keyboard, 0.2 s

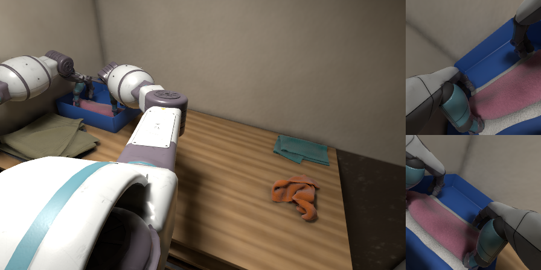R -362 619 1042, -9 100 1, 11 0 99, 79, tips 21 8 153, 30 107 154, 5 108 154. L -560 617 1100, -14 99 1, -20 -2 -98, 79, tips 21 -8 153, 30 -107 155, 6 -108 154. Base. Camera 683, 5 58 81, 100 -9 0

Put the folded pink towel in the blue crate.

R> d2 r18 s1 x1 L> d1 r18 s1 x1
